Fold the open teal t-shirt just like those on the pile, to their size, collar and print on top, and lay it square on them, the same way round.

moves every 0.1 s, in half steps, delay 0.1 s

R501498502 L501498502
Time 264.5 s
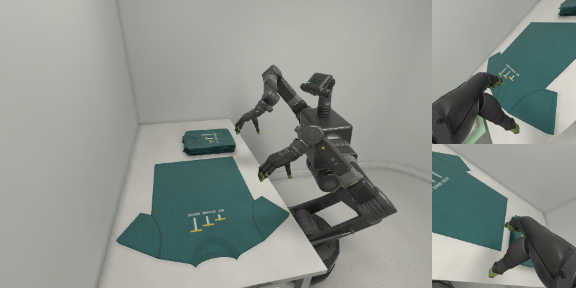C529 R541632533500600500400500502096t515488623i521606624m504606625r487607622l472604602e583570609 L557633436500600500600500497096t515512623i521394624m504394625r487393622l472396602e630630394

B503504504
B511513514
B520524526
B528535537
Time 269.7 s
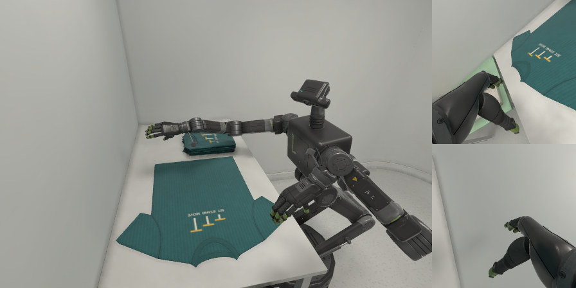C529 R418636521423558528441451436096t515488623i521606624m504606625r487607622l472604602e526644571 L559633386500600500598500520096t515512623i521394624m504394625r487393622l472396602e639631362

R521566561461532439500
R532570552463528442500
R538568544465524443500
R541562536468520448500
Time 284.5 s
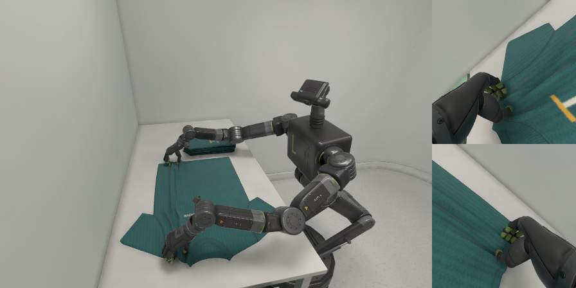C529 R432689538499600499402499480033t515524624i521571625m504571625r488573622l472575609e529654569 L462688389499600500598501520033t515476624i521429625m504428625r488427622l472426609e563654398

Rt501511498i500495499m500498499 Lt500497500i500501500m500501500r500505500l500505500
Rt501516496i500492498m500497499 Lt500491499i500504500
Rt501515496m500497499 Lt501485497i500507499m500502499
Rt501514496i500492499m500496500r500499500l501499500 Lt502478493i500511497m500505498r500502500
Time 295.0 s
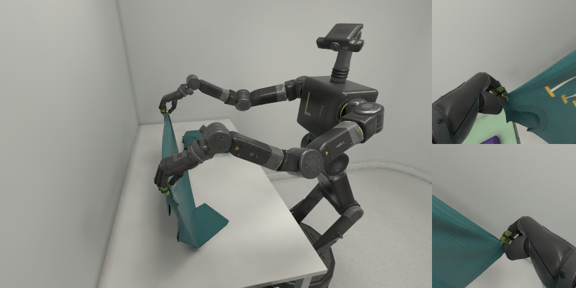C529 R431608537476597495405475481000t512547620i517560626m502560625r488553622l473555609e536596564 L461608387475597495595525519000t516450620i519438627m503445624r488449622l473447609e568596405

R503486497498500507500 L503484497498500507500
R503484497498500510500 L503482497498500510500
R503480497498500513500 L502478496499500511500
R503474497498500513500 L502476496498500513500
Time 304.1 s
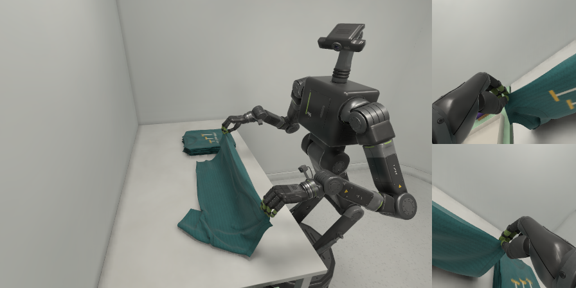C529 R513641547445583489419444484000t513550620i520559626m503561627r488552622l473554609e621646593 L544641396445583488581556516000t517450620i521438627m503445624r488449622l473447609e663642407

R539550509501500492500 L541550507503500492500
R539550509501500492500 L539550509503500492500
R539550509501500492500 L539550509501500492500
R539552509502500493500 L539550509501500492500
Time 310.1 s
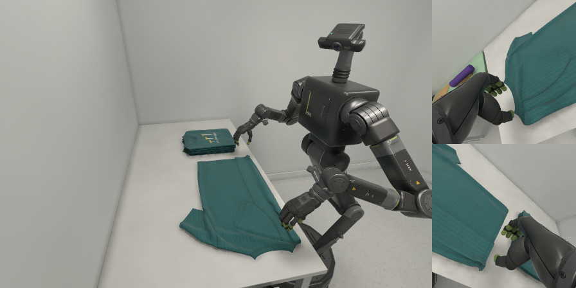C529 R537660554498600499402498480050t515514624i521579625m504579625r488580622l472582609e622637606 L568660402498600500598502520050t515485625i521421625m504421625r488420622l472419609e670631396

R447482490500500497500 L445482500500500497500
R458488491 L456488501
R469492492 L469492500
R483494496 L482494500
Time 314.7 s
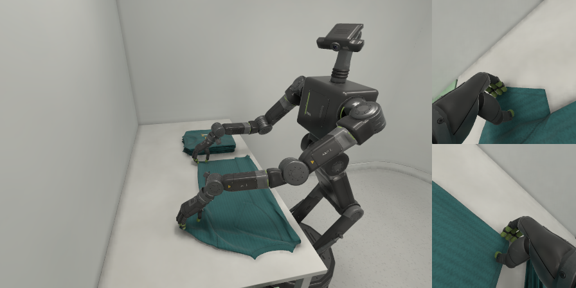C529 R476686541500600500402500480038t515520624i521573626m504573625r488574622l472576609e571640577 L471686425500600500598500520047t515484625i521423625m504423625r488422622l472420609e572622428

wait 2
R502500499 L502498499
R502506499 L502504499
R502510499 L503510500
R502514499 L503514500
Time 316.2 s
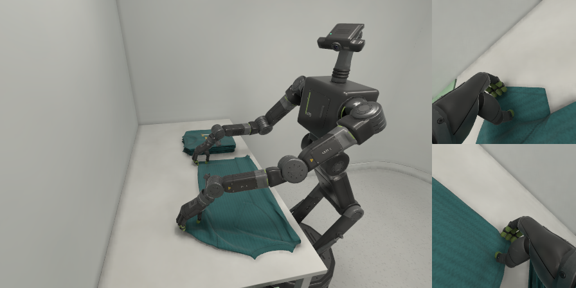C529 R475689541501600500402500480037t515521625i521573626m504573625r488574622l472576609e571640576 L470688424499600500598501520046t515484625i521423625m504424625r488422622l472420609e570620429

Li500498501
R503506500
hold
Lm500497501
hold
Rt500499500 Lm500497502
hold
Li500499500m501497502
Rt500501500i500499500m500499500r500498500l500499500 Lt500499500i500501500m500499501r500501500
Rt500504499i500498499r500494500l500495500 Lt500496499i500503499m500501500r500506500l500506500
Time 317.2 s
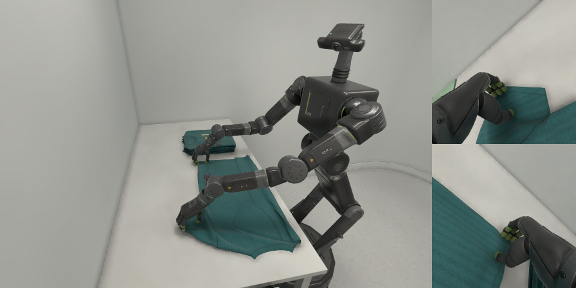C529 R475689541501600500402500480038t515520625i521573626m504573625r488574622l472575609e571640576 L470688425499600500598501520046t515484625i521423626m504423625r488422622l472420609e570620429

Rt501509498i500495499m500498499l501494500 Lt501490498i500506499m500503499r500507500l500507500
Rt501513498i500493499m500497500r500496500 Lt501486498i500508499m500504499
Rt501512498m500498500 Lr500503500l501503500
Rt501517496i500492498m500495499r500498500l500498500 Lt501488498i500508499m500505500r500503500l501503500
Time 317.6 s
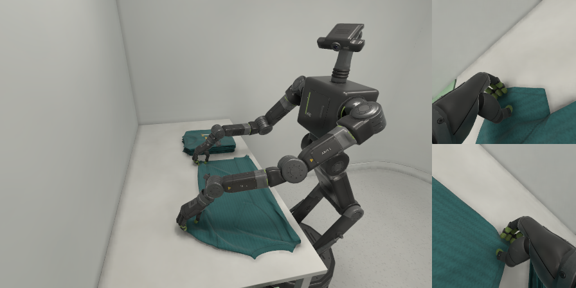C529 R475689541501600500402501480025t516529623i521567625m504570625r488568622l473570609e571640576 L470688425499600500598501520030t516472623i521429625m504427624r488429622l472427609e570620429

Rt501512497i500493499m500495499r500497500l500497500 Lt500493498r500504500l500504500
Rt500507498r500496500l500496500 Lt500497500m500503501r500505500l500504500
Rt500499501i500498500m500498501r500496500l500496500 Lt499502501i500502500m500502501r500505500l500504500
R504504502t499496502i500500501r500496500l500497500 L509508498t499504502i500500501l500503500
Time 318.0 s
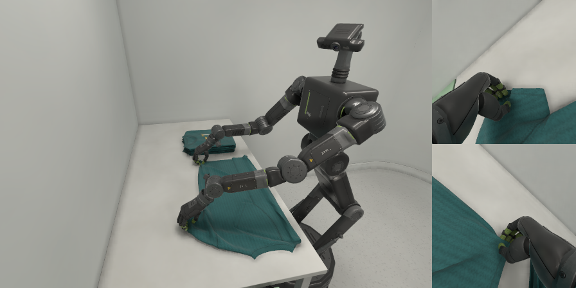C529 R475689541500600500402500480007t516541620i521561624m504565623r488564622l473566609e571641576 L470688425499600500598501520017t516465622i521435624m504432624r488434622l472432609e570620429

Rt499494502i500501501l500497500 Lt499505501r500503500l500503500
Rt499494502r500497500 Lt500504501m500500501l500503500
Rm500500501l500498500 Lr500502500
R503506500t499495502i500502501r500500499l500500499 Lt500502501r499500500l500501500
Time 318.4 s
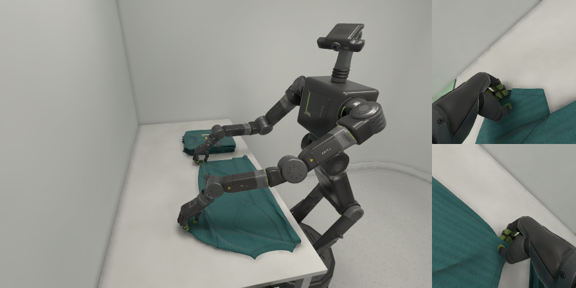C529 R475689541500600500402500480011t516537622i521561625m504564624r488560622l473563609e572641576 L470688425499600500598501520021t515470623i521435625m504434624r488437622l472436609e570620429

Rt499494502r500503500l500502500 Lt500503501i500498501m500499501r500495500l500495500
Rt499493502i500503501m500501501r500505500l500505500 L507510499
Rt499495502i500501500m500501501r500503500l500503500 Lt500500501i500499500r500498500l500498500
Rt500497501i500499500r500497500l500497500 Lt500498500i501500500r500503500l500503500
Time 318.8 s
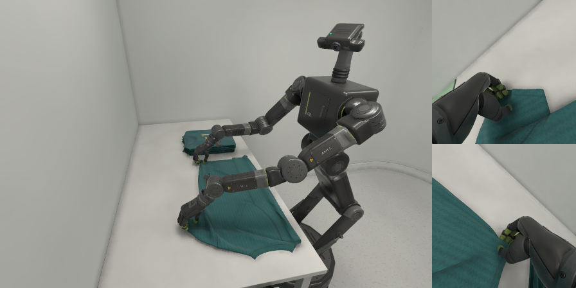C529 R475689541500600500402500480013t515535623i521563625m504564625r488564622l472565609e571641576 L470688425499600500598501520024t515472624i521435625m504434624r488433622l472432609e570620429

Rt500502500i500496499m500499500r500495500l500495500 Lt501490498i500504499m500501500r500505500l500505500
Rt500504499i500495499r500495500l500495500 Lt501484495i500508498m500503500
R504506502m500499500 L507508499t501484495i499508498
Rt501509497i500495498m500498499 Lt502481492i499511497m500505499r500502500l500501500
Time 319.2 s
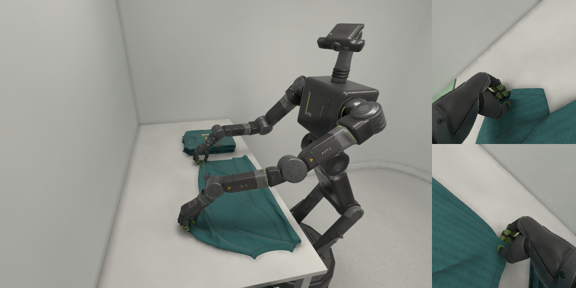C529 R475689541500600500402500480008t515538622i521559625m504562624r488558622l472560609e571641576 L470688425499600500598501520004t516458621i521441623m504437623r488438622l472437609e570620430

Rt501511496i500493498m500497499r500499500 Lt502485494m500504499l500501500
Rt502518492i499489496m500495498 L507508496t502482492i500512496m500505499r500502500l500502500
Rt502520491i499488496m500495499 Lt502482491i500513495m500505499r500502500l500502500
R504504502t504526486i499484493m500493497r500499500l500499500 Lt503479488i499516494m500505499r500503500l500503500
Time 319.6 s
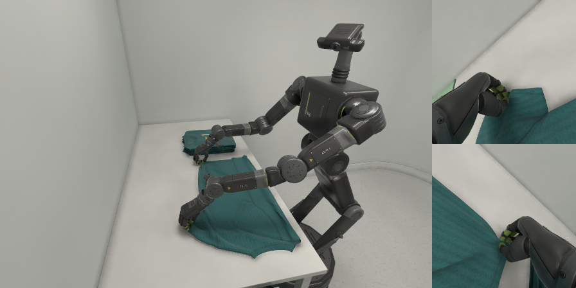C529 R475689541500600500402500480000t516543620i520557624m504559623r488558622l472560609e571641576 L470689425500600501598500520000t516454620i521441624m504441622r488440622l472438609e570620430

Rt504526486i499483493m500493498r500498500l500498500 Lt503478488i499517494m500505499r500503500l500503500
R503506503t504527485i500481492m501493497l500497500 Lt504475486i499519493m500506499
Rt505526485m501493498r500498500 L506508498t504474485i499520492m500506498r500502500l500502500
R503506500t505526485i498479491m501492497r500498500l500498500 Lt504473484i499521491m500507497r500502500l500502500
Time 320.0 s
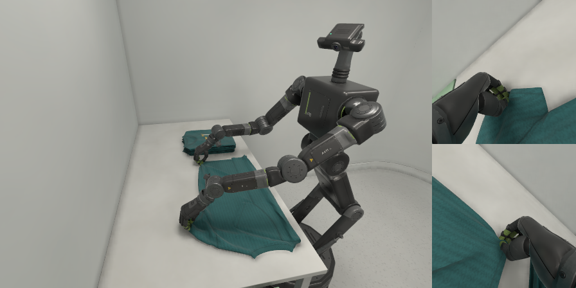C529 R475689541500600500402500480000t516548620i527556624m504557623r488556622l472557609e572641576 L470688425499600501598500520000t516454620i520441624m504444623r488443622l472441609e570620429

Ri491484493m500491497r500497500l500498500 Li501522491r500503500l500502500
Ri493482492 Lm501507498
Rt507524485i498480491m501490496l500498500 Lt506472484
Rt506525485i494481491r500499500 Ll501501500
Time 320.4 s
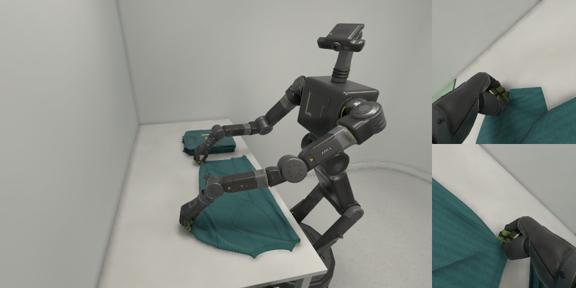C529 R475689541500600500402500480000t514549619i526554624m504558624r488553622l472555609e571641576 L470688425499600501598500520000t515454621i519442625m504445623r488446622l472443609e570620430

L507508499t505471483i501523491m501507497r500501500l501502500
Ri499480491
Rm501489496r500499500 Li501524490m501508497r500501500
Rt508525485 Lt507470482r500501500l500501500
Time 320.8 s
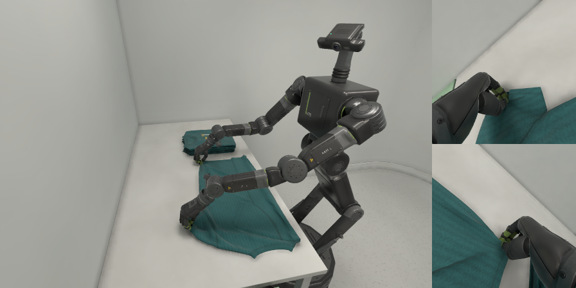C529 R475689541500600500402500480000t512549619i520554625m504557624r488552622l472554609e571641576 L470688425499600501598501520000t514454621i517442625m504445623r488447622l473445609e570620429

Rt508526484l501499500 Lr500501500
Ri499479490r500499500 Lt505469481i498524489m500507496r500502500l500501500
Rm501489495 Lt505476485l500501500
Lt505477485m500505497
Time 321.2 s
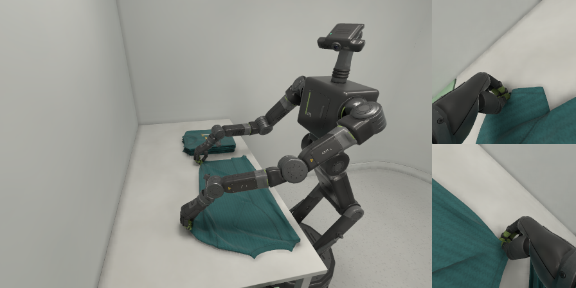C529 R475689541500600500402500480000t512549620i522554625m503557625r488551622l473553609e571641576 L471688424500600501598500520000t515447618i523446625m504448622r488449622l473446610e570620429

Lm500506498
Rt508527484 Lt500510506i498502501m500498503r500504500l500504500
L506506500t500509506i498503501m500500503
R504504502500500500500l500499500 L507500499i498504500m500501502
R504500502 L507492496498500501500t501502502i499508498m500503501
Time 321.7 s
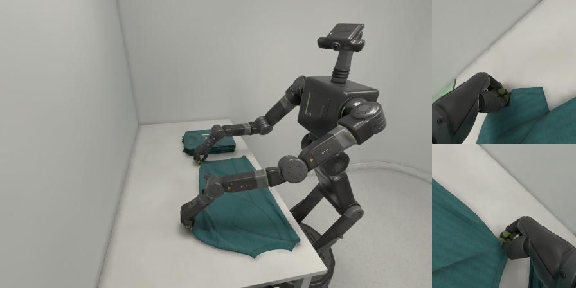C529 R475689541499600500402499480000t512549620i523554625m503557625r488551622l473553609e571641576 L471688425500600501598500520000t514451623i522445627m504449624r488452622l472450610e570620429

R505494503500500503500m502488495 L510478494m500504501
R505488503500500506500r500499500 L513464494498500504500t502492497i499512496m501503499
R508480503500500506500 L516452494498500507500t504476488i497520492m501507496
R507476502498500507500t507527483 L520448496498500507500t506463477i496528486m501511492
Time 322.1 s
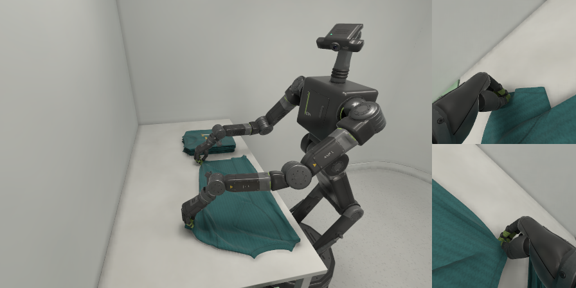C529 R475688541497600500402497480000t513549620i523554625m504558625r488550622l473552609e573641577 L472683424498600499598502520000t515451623i523446627m504451626r488453622l473451610e574624426

R507478502498500507500m500487494 L522448495498500507500t506465478i494526487m501511493
R503486500 L516466497t505469480i493521489
hold
Lt501501499i497505498m499501499r500496500l500496500
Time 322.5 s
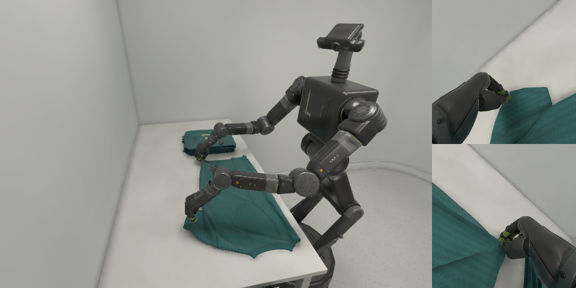C529 R476684541494600499402493480000t512549620i523554625m503558626r488550622l473552609e575642579 L475675423494600498598507520000t515445621i523450626m505451625r488453622l473451610e581629421

R503498500 Lt500503500i498504499
Lt500503500m499500500l500497500
Lt500499498i499506498m499501500
Lt499506500i500501500m499499501
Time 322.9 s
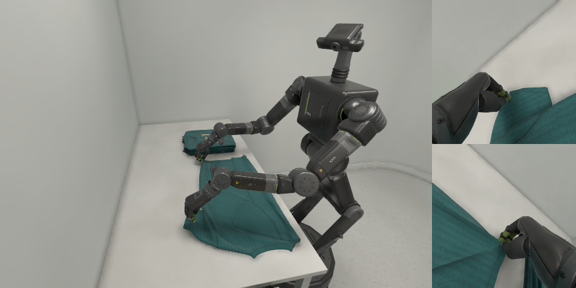C529 R476684541494600499402494480000t512549620i523554625m503558626r488550622l473552609e575642579 L475675423494600498598506520000t514448621i523450626m504451625r488449622l473447609e580629421

Lt499508501i501499500
Lm500498501
Lt498505501
Li502496501m499497501
L503498500t497509501i503493502m499495502r500498500l500498500
L503500500t497512501i503492502m498493502r500496500l500496500
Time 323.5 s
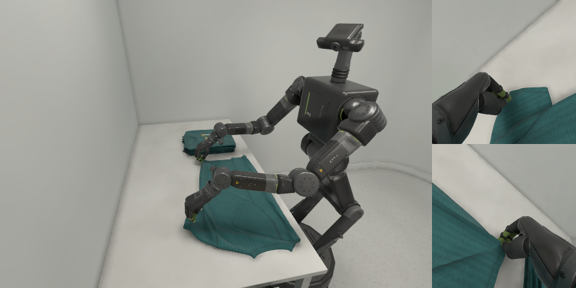C529 R476684541494600499402494480000t512549620i523554625m503558626r488550622l473552609e575642579 L475676423494600498598506520000t514450620i523452625m503452624r488449622l473447609e580629421

L503502500t497520502i502485504m499489503r499487502l500493500
L501504502t497515502i502489502m499492502r500495500l500495500
L503506503t499512501i501487502m500490501r500493500l500493500
L503506503t501503502i500495501m501495500r500498499l500496500
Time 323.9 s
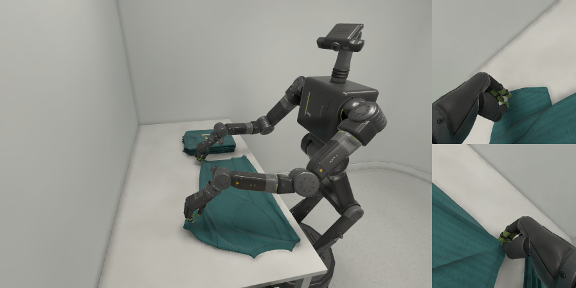C529 R476684541494600499402494480000t512549620i523554625m503558626r488550622l473552609e575642579 L475676423494600498598506520008t511466621i525443628m502443627r487440623l473441609e580629422

L504506502t502507502i499492500m501491500r500495499l500492500
L504506502502500499500t502501501i499494500m501498499r500498499l500497500
L503508503t502505501i499492498m501494499r500494500l500493500
L503508503t501500501i499495498m501500499r500498500l500499500
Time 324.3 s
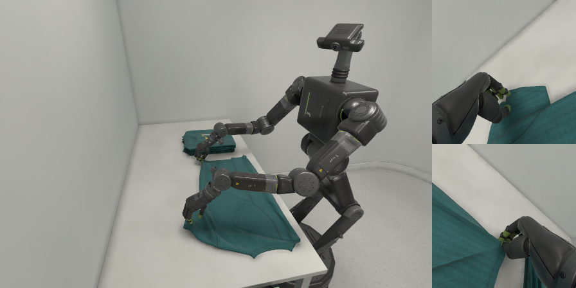C529 R476684541494600499402494480000t512549620i523554625m503558626r488550622l473552609e575642579 L475678424495600499598506520021t513472623i524438628m503435626r487436621l472433610e580630422

L503508503t501505501i498493498m501495500r500494500l500494500
L504508502499500498500t501501501i498497499m500499500r500498500l500499500
L503510503t501506501i499493500m500493500r500493500l500493500
L503510503t501502500i500498499m500497499r500498500l500498500
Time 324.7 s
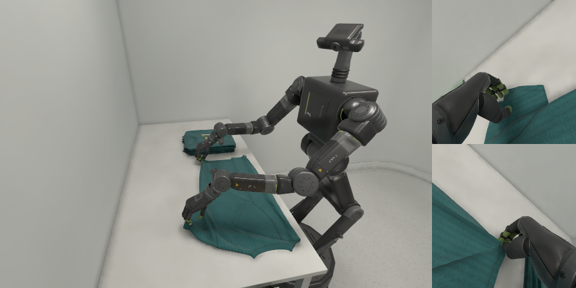C529 R476684541494600499402494480000t512549620i523554625m503558626r488550622l473552609e575642579 L475680424495600499598505520030t514476624i522431626m504431626r487431622l472429610e580630423

L503510503502500499500t501507500i499493499m500493499r500493500l500493500
L504510502t501502500i499499499m500499500r500499500l500499500
L503510503t500506500i499494499m500494500r500494500l500494500
L503510503t500510500i500490500m500490500r500490500l500491500
